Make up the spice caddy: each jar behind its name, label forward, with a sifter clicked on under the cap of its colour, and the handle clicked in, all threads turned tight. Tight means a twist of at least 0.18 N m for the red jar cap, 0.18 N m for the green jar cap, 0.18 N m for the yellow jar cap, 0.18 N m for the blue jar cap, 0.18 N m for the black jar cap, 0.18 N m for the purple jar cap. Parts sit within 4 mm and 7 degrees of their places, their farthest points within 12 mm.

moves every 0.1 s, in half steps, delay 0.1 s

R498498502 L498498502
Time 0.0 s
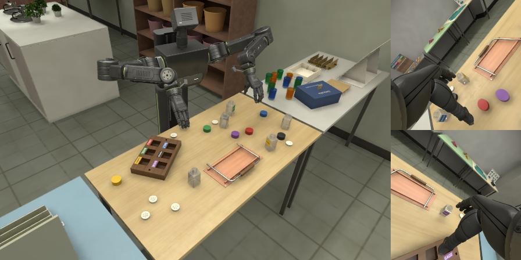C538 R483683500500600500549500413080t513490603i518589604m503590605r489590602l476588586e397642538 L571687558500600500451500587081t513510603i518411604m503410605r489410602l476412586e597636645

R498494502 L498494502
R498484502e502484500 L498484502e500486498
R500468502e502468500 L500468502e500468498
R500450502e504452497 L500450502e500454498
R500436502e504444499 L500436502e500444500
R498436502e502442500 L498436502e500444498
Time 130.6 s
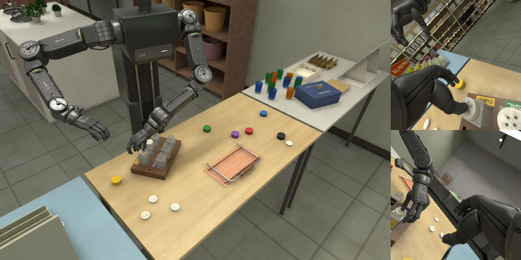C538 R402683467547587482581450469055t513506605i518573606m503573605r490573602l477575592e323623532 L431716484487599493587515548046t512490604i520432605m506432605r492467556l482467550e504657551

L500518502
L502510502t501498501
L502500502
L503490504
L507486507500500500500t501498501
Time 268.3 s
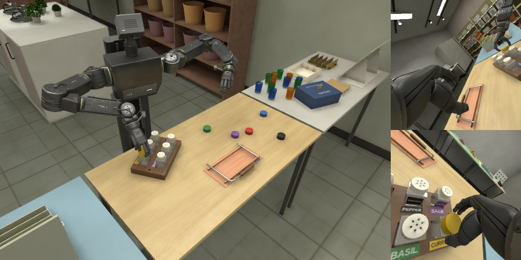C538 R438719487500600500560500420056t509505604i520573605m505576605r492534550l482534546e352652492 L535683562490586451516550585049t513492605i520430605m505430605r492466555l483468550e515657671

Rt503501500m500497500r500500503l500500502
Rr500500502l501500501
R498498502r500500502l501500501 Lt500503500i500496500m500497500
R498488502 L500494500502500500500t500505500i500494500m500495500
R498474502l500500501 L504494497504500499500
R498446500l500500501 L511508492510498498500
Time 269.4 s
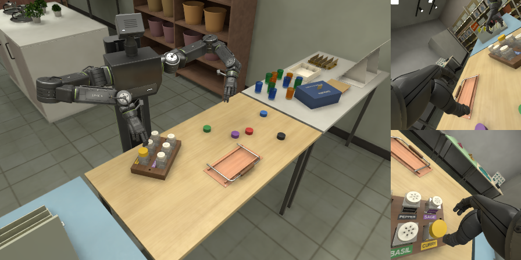C538 R436699486501600498562498422054t512506604i520573605m505573605r492534555l482533550e345643496 L542697557494594466516534593059t513496605i520425605m505425605r492466555l483468550e523657662

R410388487485462486500 L555636456543494491500
R389396483483456483500 L555638456543494491500
R379406480482452479500 L552628461539494491500
R373410479482454477500 L545614468533494492500
R370412478483458474500 L531588478523496494500
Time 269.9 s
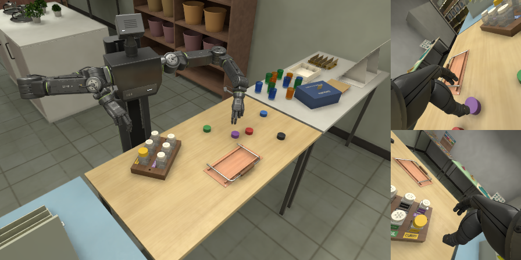C538 R414676482517598489582480447054t512506604i520573605m505573605r492534555l482533550e317653511 L554725549499600495514505599059t513496605i520425605m505425605r492466555l483468550e534671644

R370412478483466474500 L518562487515498495500
R370414478485472472500 L509536494
R370416478485480472500
R374422477487484474500
R383430480488488476500
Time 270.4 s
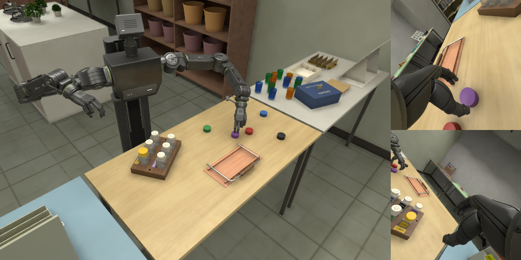C538 R392661478536592484584461463054t512506604i520573605m505573605r492534555l482533550e303668527 L556731548500600500513500599059t513496605i520425605m505425605r492466555l483468550e535676639

R400456483490492479500e484544535
R421482487493494483500e489542528
R448508491
R471520495499498494500
R487520498
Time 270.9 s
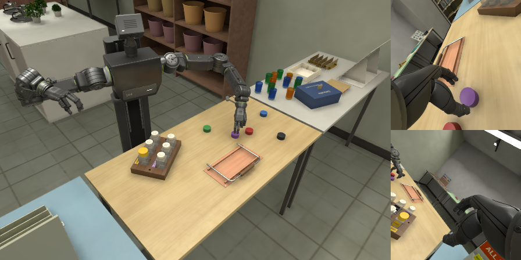C538 R377657474547587482581450469054t512506604i520573605m505573605r492534555l482533550e301676533 L556731548500600500513500599059t513496605i520425605m505425605r492466555l483468550e535676639

hold
R498504502
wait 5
L500498502
hold
hold
L500506502
L498518502
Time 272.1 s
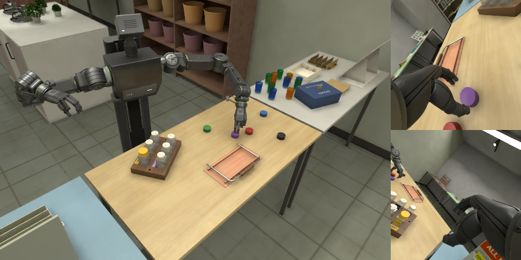C538 R377658474547587482581450469054t512506604i520573605m505573605r492534555l482533550e300677534 L556731548500600500513500599059t513496605i520425605m505425605r492466555l483468550e535676639

L498536502
L498548502t500499500i500502500m500503500
L498546502t500493500i500508500m500508500
L498538502t500490500i500511500m500512500
L500522500t500490500i500510500m500505500
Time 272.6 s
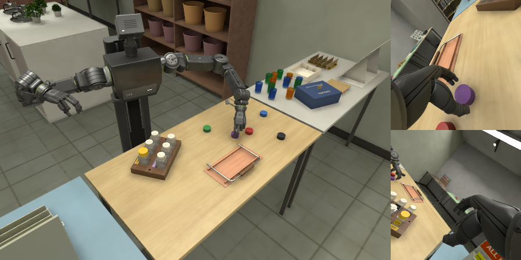C538 R377658474547587482581450469054t512506604i520573605m505573605r492534555l482533550e300677534 L556739548500600500513500599050t513493605i520430606m505430606r492466555l483468550e535678638

Lt500496500i500505500m500505500
L498504502t500495499i500503499m500504499
Lt502478495i499511498m500512496r500500498l500500498
Lt504463487i498519495m500518493
Lt505459484i498521495m500520493r500500497
